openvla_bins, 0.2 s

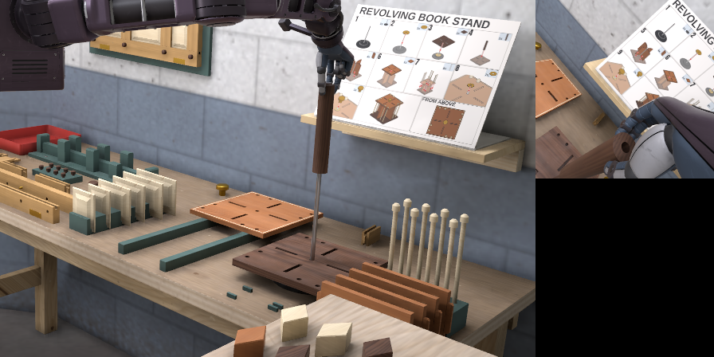R 124 -187 1677, -8 96 26, 48 -19 85, 26, tips 13 18 104, 20 57 105, 5 57 105, -9 36 47, -18 35 43. Base. Camera 696, 6 -96 -27

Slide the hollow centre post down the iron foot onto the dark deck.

128 133 130 128 128 128 35 128 128 128 128 128 128 128 128 128 128 128 128 128 128 128 128 128 128
